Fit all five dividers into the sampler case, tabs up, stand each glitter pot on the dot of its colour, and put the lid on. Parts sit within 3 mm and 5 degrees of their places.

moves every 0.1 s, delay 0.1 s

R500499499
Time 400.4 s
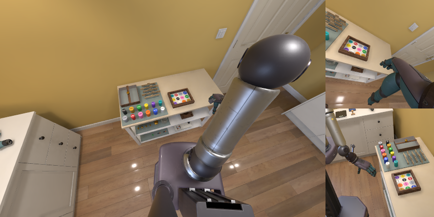C559 R584656355500600500505500600096t515488623i521606624m504606625r487607622l472604602e550530298

R500502499
R500507499e500508500
R500515499e500516500
R500524499e500524501
R500530499e502528504
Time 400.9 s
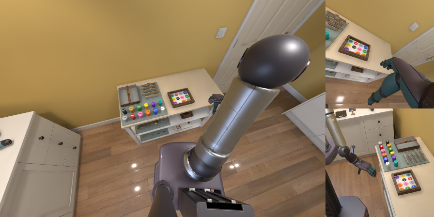C559 R584657355500600500505500600096t515488623i521606624m504606625r487607622l472604602e550530298

R500532498e503529505
R500530498e502528503
R500526499e500527500
R500525499e499526499
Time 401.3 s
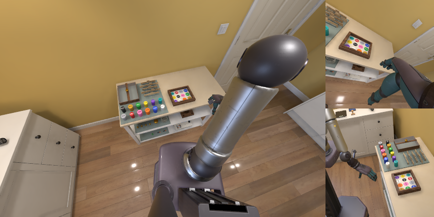C559 R584658354500600500505500600096t515488623i521606624m504606625r487607622l472604602e551531299

R500525499e499526499
R500526499e500526499
R500526499e500527499
R500525499e499527499
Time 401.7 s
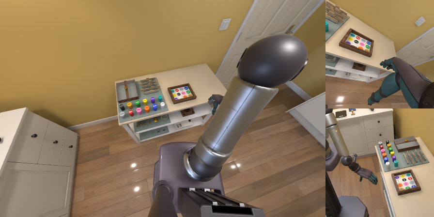C559 R584658355500600500505500600096t515488623i521606624m504606625r487607622l472604602e551531299

R500522499e498525496
R500515499e497520494
R500508499
hold
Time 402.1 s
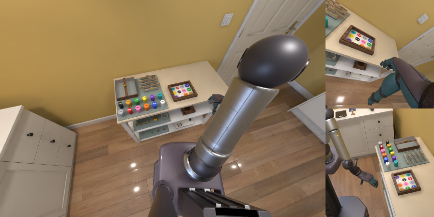C559 R584657355500600500505500600096t515488623i521606624m504606625r487607622l472604602e550530298

hold
hold
B502502500
B508510500
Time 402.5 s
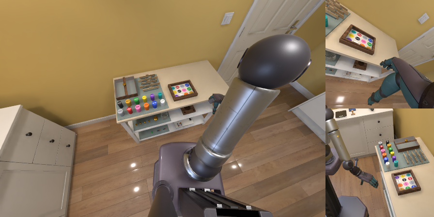C559 R584656355500600500505500600096t515488623i521606624m504606625r487607622l472604602e550530298

B517521500
B526533500
B533541500
B535544500
